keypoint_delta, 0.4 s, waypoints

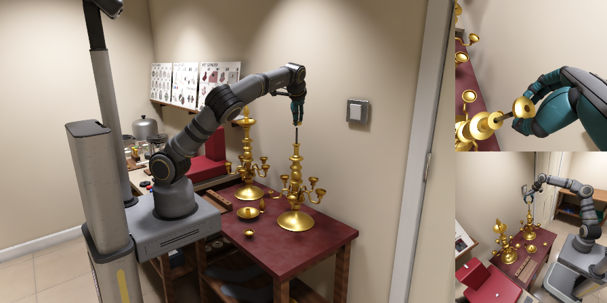R 252 265 1154, 0 100 -1, 44 1 90, 30, tips 13 18 104, 20 60 105, 5 61 105. Base. Camera 704, -2 31 95, 100 6 0

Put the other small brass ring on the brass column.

R499505500508501512495500487t501510498i500496499m500495498 B500500500
